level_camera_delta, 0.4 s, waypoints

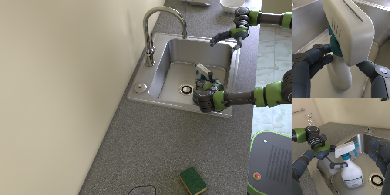R 272 883 1013, -78 14 -61, -59 17 79, 100, tips 0 -59 146, 12 58 147, -12 58 147. L 186 1023 931, -21 45 87, 97 2 23, 23, tips 0 19 145, 12 -20 146, -12 -21 146. Camera 1954, -8 77 64, 100 10 0

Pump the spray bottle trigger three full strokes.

R500500500499500500501t500500500i500500500m500500500 L500499499499500499485t500475489i500522491m500523491
